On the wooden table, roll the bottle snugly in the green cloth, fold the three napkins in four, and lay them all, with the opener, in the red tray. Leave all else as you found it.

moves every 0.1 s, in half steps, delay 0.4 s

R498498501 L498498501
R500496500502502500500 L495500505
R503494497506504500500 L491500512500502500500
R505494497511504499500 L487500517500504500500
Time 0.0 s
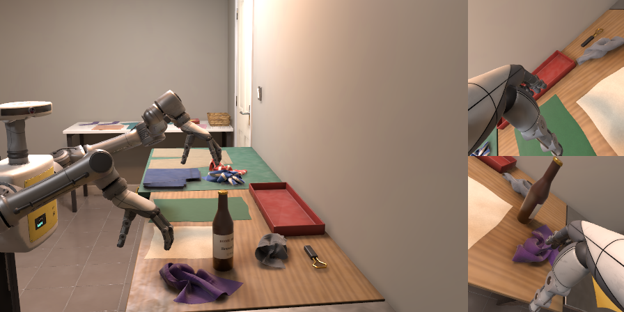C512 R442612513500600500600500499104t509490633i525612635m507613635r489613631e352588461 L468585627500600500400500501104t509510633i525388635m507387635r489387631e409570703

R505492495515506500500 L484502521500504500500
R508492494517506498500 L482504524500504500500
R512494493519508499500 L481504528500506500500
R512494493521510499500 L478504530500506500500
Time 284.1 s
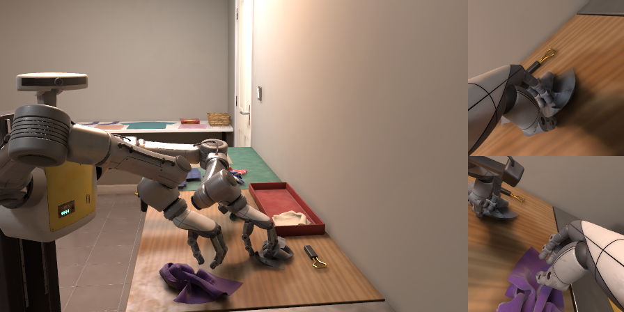C512 R483623512510599505597492477022t515531635i525570635m507570635r489570631e406533454 L518637554502600500400502501024t515470634i525430635m506429635r489430631e479581644

Lt501496500i500506500m500504500r500505500
Lt501496501i500506500m500504501r500505500
Lt501496500i500506499m500504500r500505500
Lt501494500i500507499m500505500r500505500
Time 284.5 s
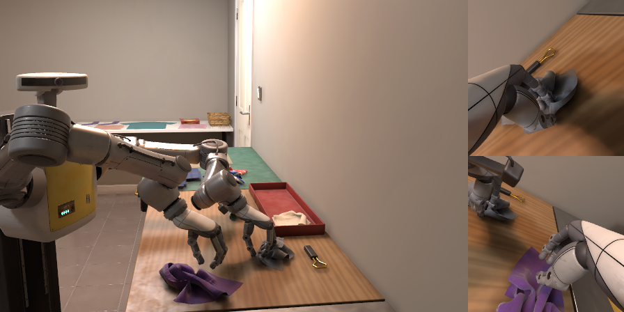C512 R483623512510599505597492477022t515531635i525570635m507570635r489570631e406533454 L518638554502600500400502501013t516465634i525436636m506435635r489436631e478582644

Lt501496499i500507499m500505500r500506500
Lt500498499m500505500
Lm500505500r500504499
L500504502m500505500
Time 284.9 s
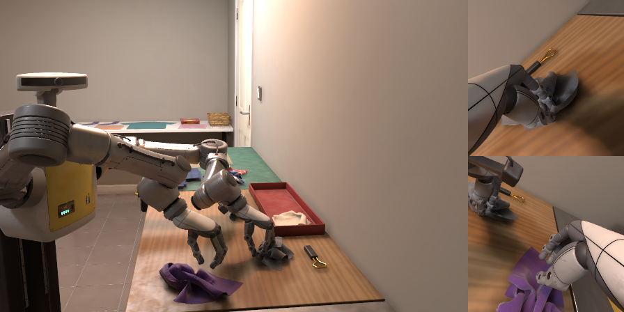C512 R483623512510599505597492477022t515531635i525570635m507570635r489570631e406533454 L518637554502600499400502501005t516462635i525442636m506439635r489442632e478582644

Lt501488497i498506498m500502499
Lt503476492i496512495m500504497
Lt504466486i495517492m499507495
L498504500t504467485i495518491
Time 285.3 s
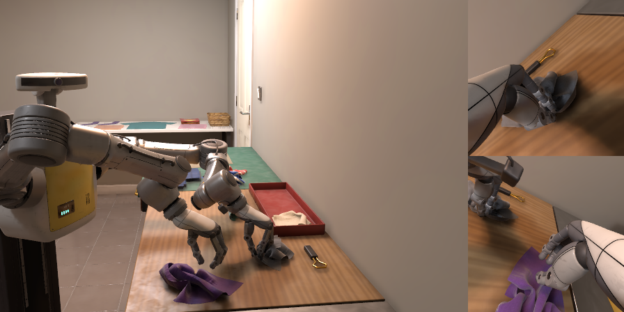C512 R483623512510599505597492477022t515531635i525570635m507570635r489570631e406533454 L518638554502600500400502501001t516463635i526447635m506445636r489447632e478582644

Lt504467485
Lt504468485i495519491
Lt504468486
Lt504469486
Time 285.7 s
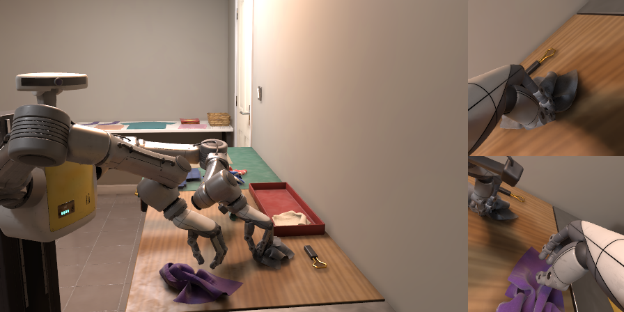C512 R483623512510599505597492477022t515531635i525570635m507570635r489570631e406533454 L518638554502600500400502501000t517460635i525447635m506449634r489448631e478582644

L498504501t504469486
Lt504469486
Lt504469486
Lt504469486
Lt504469486m500505498
Lt504469486
Lt504469486
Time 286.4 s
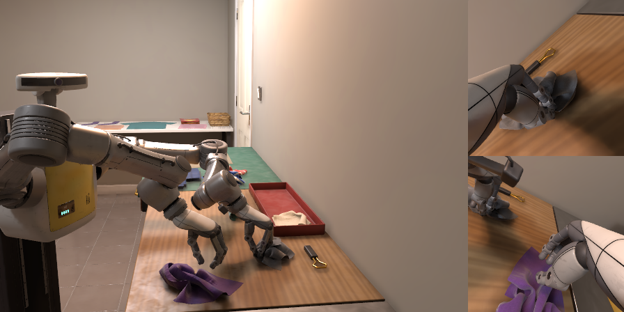C512 R483623512510599505597492477022t515531635i525570635m507570635r489570631e406533454 L518638554502600500400502501000t517458634i527447636m506449633r489449631e478582644

Lt504469485
Lt504469485
Lt504469485
Lt504469485
L498498500t504469485
L498490501t504469485
L496480501t504469485
L496466501t504470485i493519491
L494456500500502500500t504470486
L494454500t504470486
L493454502t504470486
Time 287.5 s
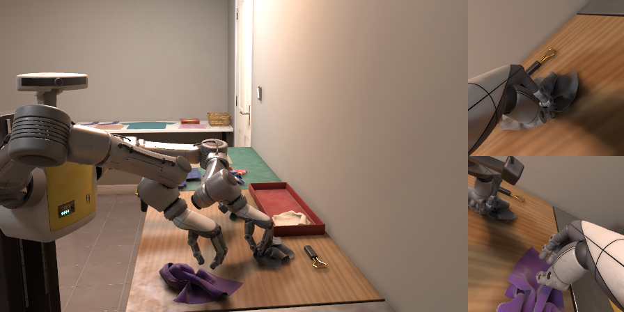C512 R483624512510599505597492477022t515531635i525570635m507570635r489570631e406533454 L518637554502600500400502501000t517457634i527447636m506450633r489449631e478581644

L496458501t504470486
L496464501t504470486e500476494
L496478501t504470486
Lt504470486
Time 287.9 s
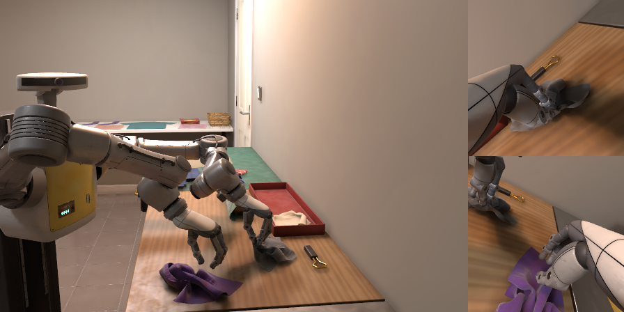C512 R483623512510599505597492477022t515531635i525570635m507570635r489570631e406533454 L517628554502600500400502502000t517457634i526446636m506450633r489449631e479577644

Lt504470486
Lt504470486
Lt504470486
Lt504470486
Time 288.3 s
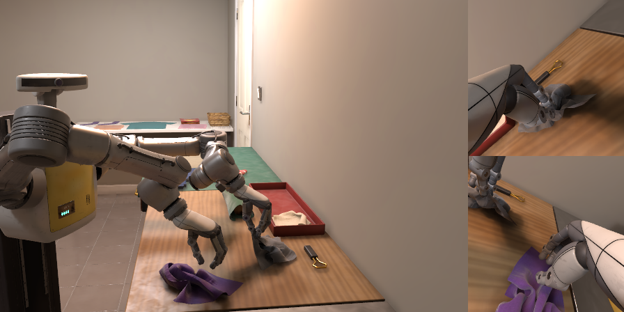C512 R483623512510599505597492477022t515531635i525570635m507570635r489570631e406533454 L516622554502600500400502502000t517457634i526446636m506450633r489449631e478572645

Lt504470486
L498484501500502500500t504470486
L498466501500504500500t504470486
L494448499500506500500t504470486
L492432498502508500500t504470485
L491420496501510502500t504470485
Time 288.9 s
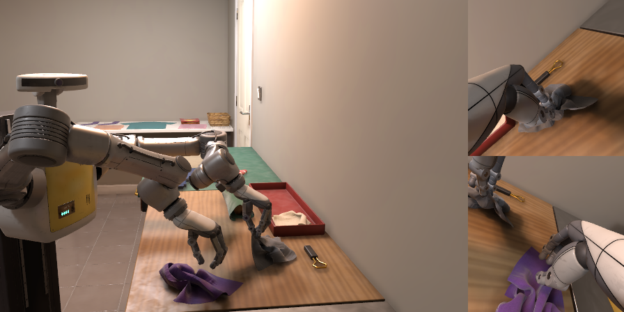C512 R483623512510599505597492477022t515531635i525570635m507570635r489570631e406533454 L517622554502600500400502502000t517457634i526446636m506450633r489449631e478572645

L489416495500512502500t504470486e494450499
L487414495500512500500t504470486
L487414495500512500500t504470485
L485418494500512502500t504470485
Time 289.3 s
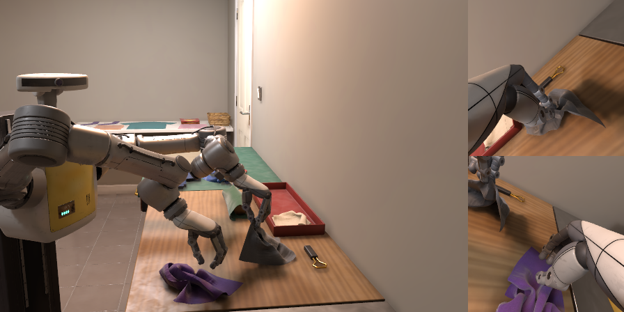C512 R483623512510599505597492477022t515531635i525570635m507570635r489570631e406533454 L516612554501600500400501506000t517457634i526446636m506450633r489449631e478567645

L484418492500512500500t504470486
L480416489500514500500t504470486
L479416486500514500500t504470486
L477418484500514500500t504470486
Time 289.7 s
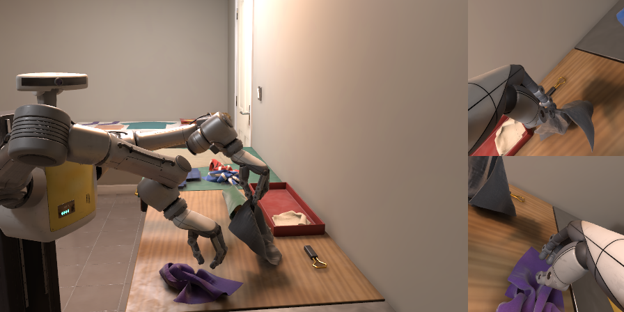C512 R483623512510599505597492477022t515531635i525570635m507570635r489570631e406533454 L513593553501600500401501515000t517457634i526446636m506450633r489449631e476556645

L476420482500516500500t504470486e488456481
L478424482500514500500t504470486m500505497
L477432486500512500500t504470486
L480446489500512500500t504470486
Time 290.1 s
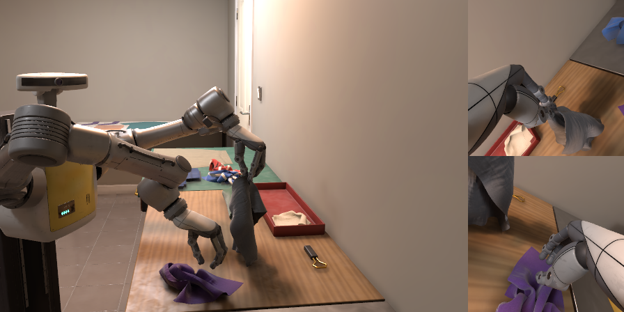C512 R483623512510599505597492477022t515531635i525570635m507570635r489570631e406533454 L510575551500600500403500525000t517457634i526446636m506450633r489449631e474548644

L486460490500510500500t504470485
L491476494t504470485
Lt504470485
L498498501498500500500t504470485
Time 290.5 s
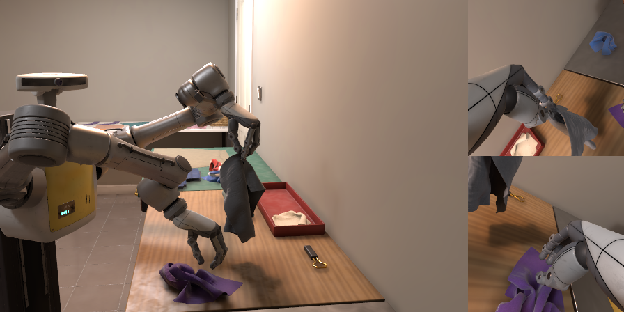C512 R483623512510599505597492477022t515531635i525570635m507570635r489570631e406533454 L505559547500600501406500535000t517456634i526446636m506450633r489449631e472539640

Lt504470485
Lt504470485
Lt504470485
Lt504470485
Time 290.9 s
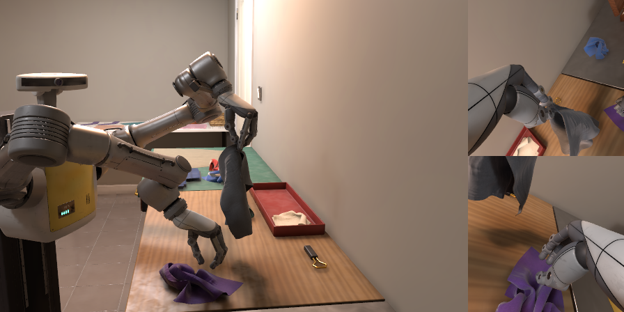C512 R483623512510599505597492477022t515531635i525570635m507570635r489570631e406533454 L503554545500600501408500539000t517456634i526446636m507450633r489449631e471536638

Lt504470485 B499499501
L498498501t504470485 B496496510
Lt504470485 B489491524
Lt504470485 B482485539
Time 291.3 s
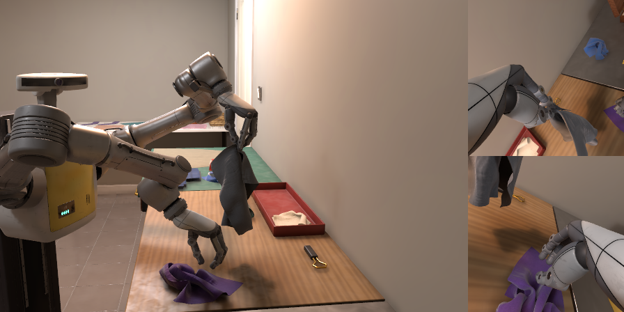C512 R483623512510599505597492477022t515531635i525570635m507570635r489570631e406533454 L503554545500600500408500539000t517456634i526446636m507450633r489449631e471536639

Lt504470485 B476479552
Lt504470485 B473474562
Lt504470485 B471472568
Lt504470485 B470472569
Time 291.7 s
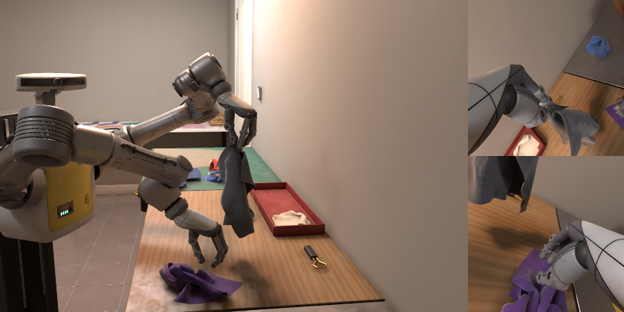C512 R483624515509599506598492481022t515531635i525570635m507570635r489570631e407533455 L502554549500600500407500536000t517456634i526446636m507450633r489449631e466536642

Lt504470485 B471473566
Lt504470485 B473476560
Lt504470485 B478480551
Lt504470485 B484485538
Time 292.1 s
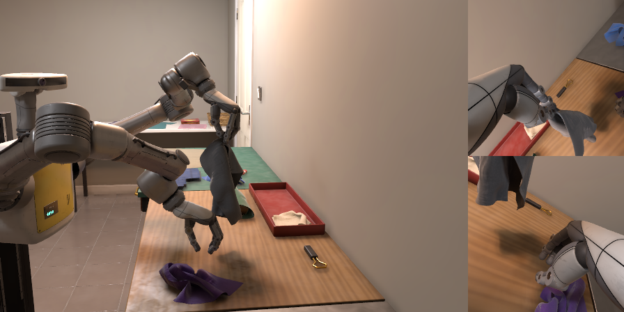C512 R478623534509599507600492499022t515531635i525570635m507570635r489570631e415533462 L491553571500600500402500519000t517456634i526446636m507450633r489449631e440536656

Lt503470485 B490492522
Lt503470485
Lt503470485
Lt503470485
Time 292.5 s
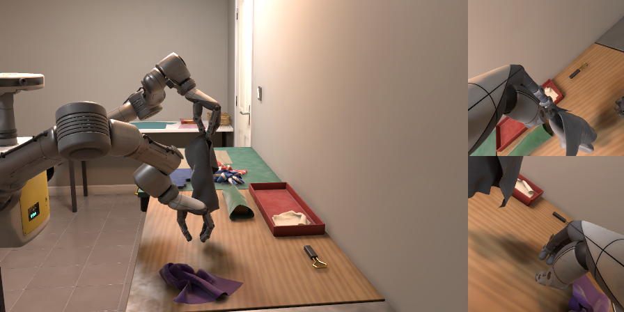C512 R470623552507599509598492517022t515531635i525570635m507570635r489570631e422533470 L476553591500600500400500500000t517456634i526445636m507450633r489449631e410536665

Lt503470485
Lt503470485
Lt503470485
Lt503470485
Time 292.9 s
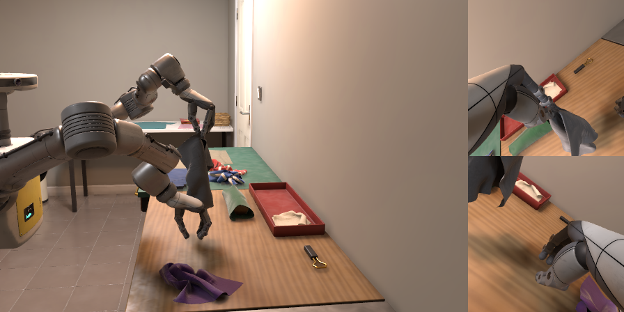C512 R469624556507599509597492521022t515531635i525570635m507570635r489570631e423533472 L473554595500600500400500497000t517456634i526445636m507450633r489449631e404537666

Lt503470485
Lt503470485
Lt503470485
Lt503470485
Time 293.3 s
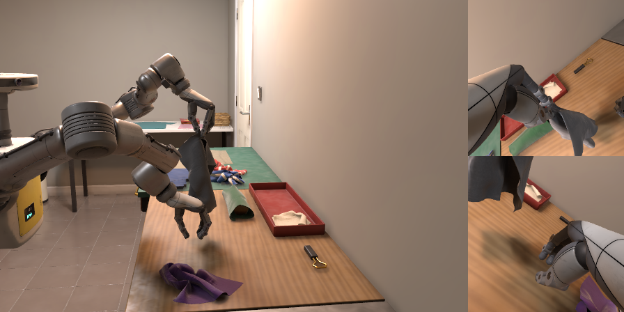C512 R468623556507599509597492521022t515531635i525570635m507570635r489570631e423533472 L473554595500600500400500497000t517456634i526445636m507450633r489449631e404536666

Lt503470485
Lt503470485
Lt503470485
Lt503470485
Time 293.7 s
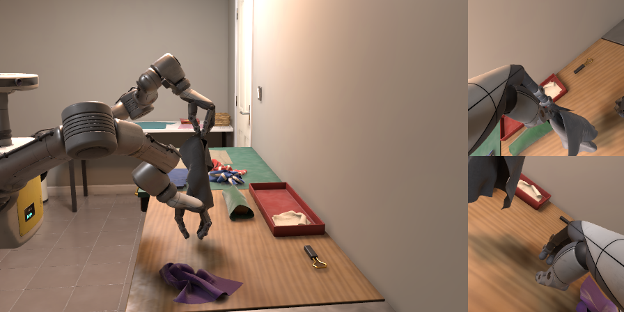C512 R468623556507599509597492521022t515531635i525570635m507570635r489570631e423533472 L473554595500600500400500497000t517456634i526445636m507450633r489449631e404536666

Lt503470485
Lt503470485
Lt503470485
Lt503470485
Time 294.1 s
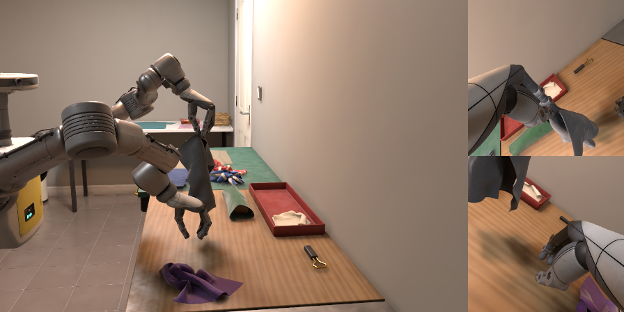C512 R468623556507599509597492521022t515531635i525570635m507570635r489570631e423533472 L473554595500600500400500497000t517456634i526445636m507450633r489449631e404536666

Lt503470485
Lt503470485
Lt503470485
Lt503470485
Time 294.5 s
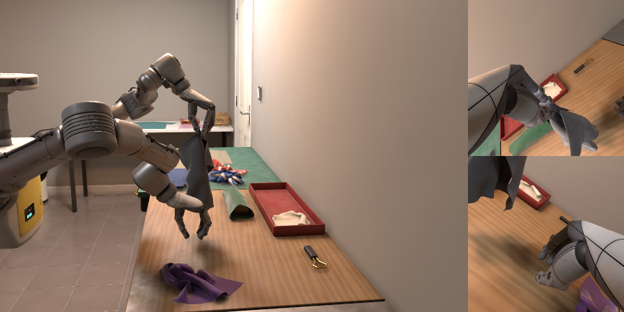C512 R468623556507599509597492521022t515531635i525570635m507570635r489570631e423533472 L473554595500600500400500497000t517456634i526445636m507450633r489449631e404536666

Lt503470485
Lt503470485
Lt503470485
Lt503470485
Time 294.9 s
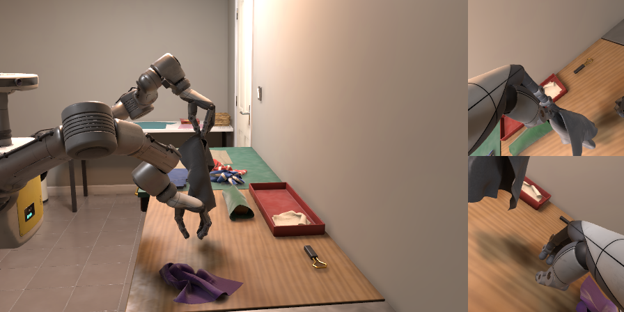C512 R468623556507599509597492521022t515531635i525570635m507570635r489570631e423533472 L473554595500600500400500497000t517456634i526445636m507450633r489449631e404536666

Lt503470485
Lt503470485
Lt503470485
Lt503470485
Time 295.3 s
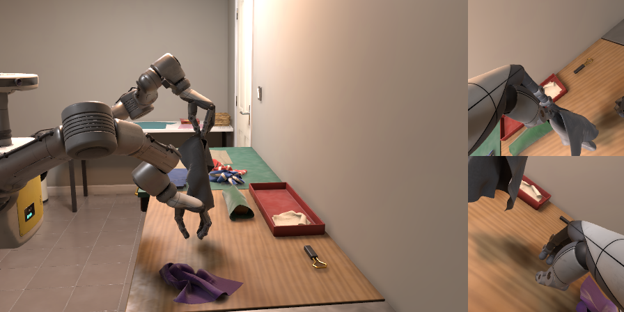C512 R468623556507599509597492521022t515531635i525570635m507570635r489570631e423533472 L473554595500600500400500497000t517456634i526445636m507450633r489449631e404536666

Lt503470485
Lt503470485
Lt503470485
Lt503470485
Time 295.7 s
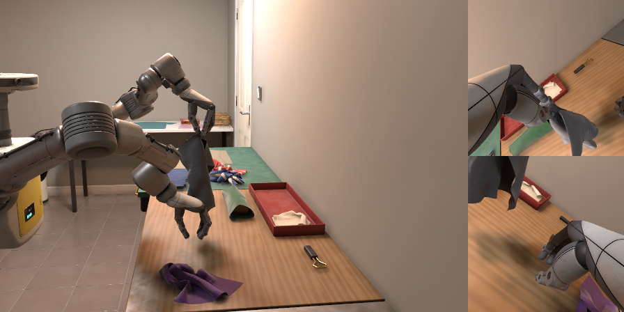C512 R468623556507599509597492521022t515531635i525570635m507570635r489570631e423533472 L473554595500600500400500497000t517456634i526445636m507450633r489449631e404536666

Lt503470485
R495492497502502500500t499497500i500503500m500504500r500504500 L498498500500498500500t503470485
R492484492506508501500t499494499i500506500m500506500r500506500 L500498498500494500500t503470485
R489476487508512502500 L503498497500488500500t503470485
R485470484510514502500m500503500r500503500 L503500497500486500500t503470485
R482464481512516503500t500499500 L503500497500484498500t503470485
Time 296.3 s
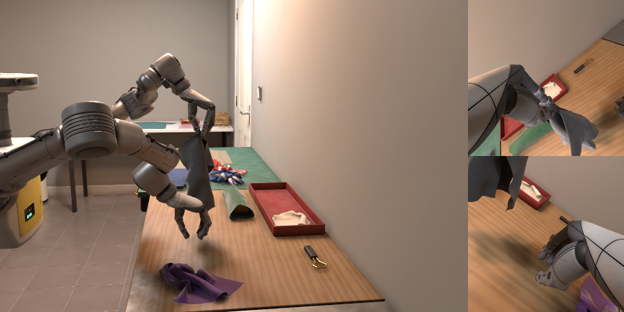C512 R468623556507599509597492521022t515531635i525570635m507570635r489570631e423533472 L473554595500600500400500497000t517456634i526445636m507450633r489449631e404536666

R480460483514518501500 L505500495500480498500t503470485
R480456481514522501500 L507500496500478500500t503470485
R480454481516524502500 L508500494500476500500t503470486
R480454483516524500500 L507502496500476500500t503470486
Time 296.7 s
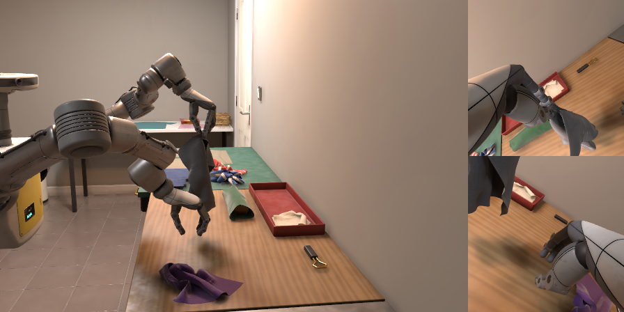C512 R467619554506599514599492512034t515526634i525575635m507575635r488576631e420531467 L474554595500600500401500489000t517456634i526445636m507450633r489449631e405536664

R481454485516524500500 L508502494500476500500t503470485e507486471
R486454488516524500500 L507500496500476498500t503470485e500472469
R488456491516522500500e482486489 L507500496502476499500t503470485e496468468
R489458495517522498500 L507500496500476500500t503471486e496468466
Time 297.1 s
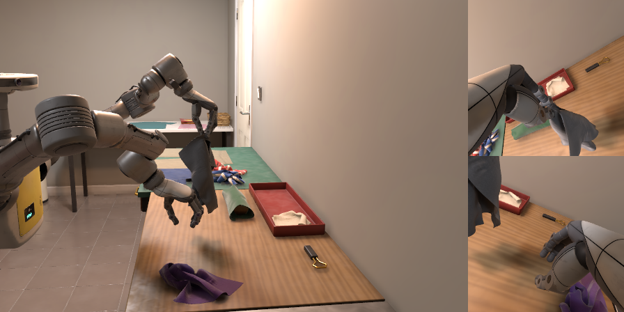C512 R462609550508597525600492495034t514526634i525576635m507576635r488577631e415529460 L476554593500600500404500473000t517456634i526445636m507450633r489449631e407534659

R494460499517524498500 L509500496500476500500t503471486
R496462501515524498500 L509500496500476500500t503471486e503482464
R497462503516522496500 L509502496500476500500t503471486e500474461
R497462505516522494500 L507500496500476498500t503471486e496472460
